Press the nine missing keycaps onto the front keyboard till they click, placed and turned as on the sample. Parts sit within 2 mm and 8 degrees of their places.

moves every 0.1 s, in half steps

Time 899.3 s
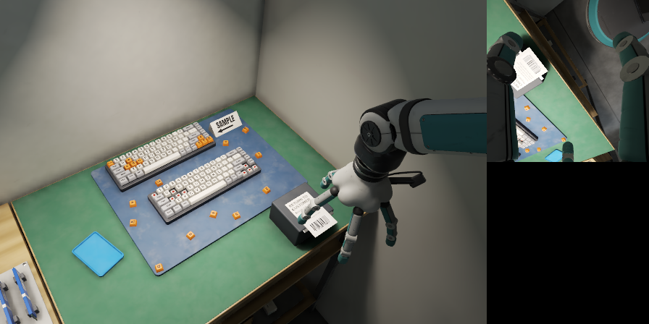C549 R562663356500600500423500436158t500410647i585472647m553573647r447573647l415472647e601541283

R503498500
Ri502499499l498499499
Ri510497495l490497495
Ri519494489l481494489
Ri518494489l482494489
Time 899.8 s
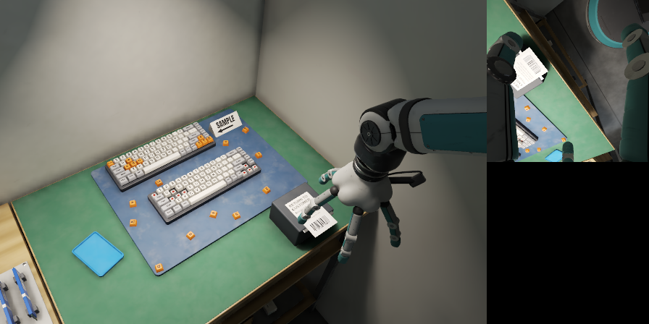C549 R562663356500600500423500436158t500410647i597468641m553573647r447573647l403468641e601541283

Ri516495489l484495489
Ri512496490l488496490
hold
Ri505499496l495499496
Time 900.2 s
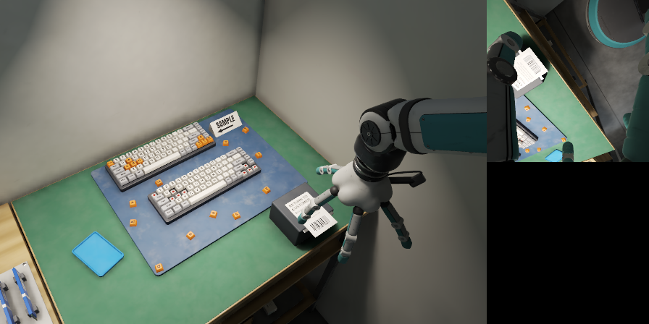C549 R562663356500600500423500436158t500410647i611464630m553573647r447573647l389464630e601541283

Ri502499498l498499498
R493500502501504501500t500504500m498497500r502497500
R478502507501510501500t500507500m496494500r504494500
R454504518501520501500t500510500m494492500r506492500
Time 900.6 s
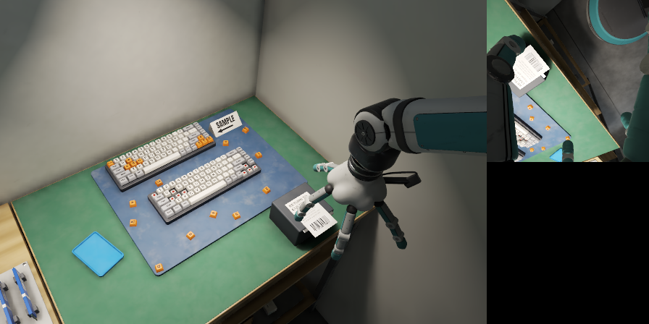C549 R559664357500600500420500440153t500415647i612463629m550568647r450568647l388463629e600542284

R428508530503530503500t500511500m494491500r506491500
R405512541503538505500t500509500m494491500r506491500
R389512546503544505500t500507500m494491500r506491500
R382512548503548505500t500505500m493491500r507491500
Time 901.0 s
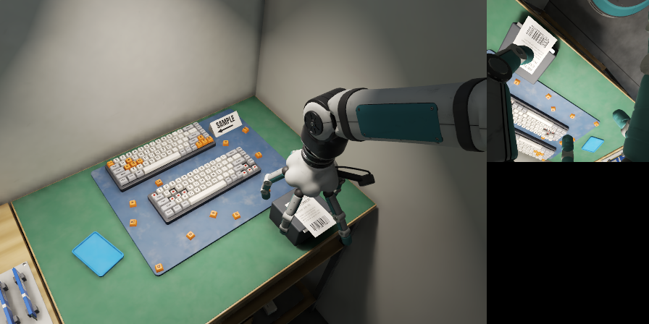C549 R537666367498600503406499466128t500427647i612463629m542558647r458558647l388463629e590548293

R380514548505550507500t500505500m493491500r507491500
R380514548503550508500t500506500m493491500r507491500
R381514549503548508500t500507500m493491500r507491500
R385512548503546508500t500508500m493491500r507491500
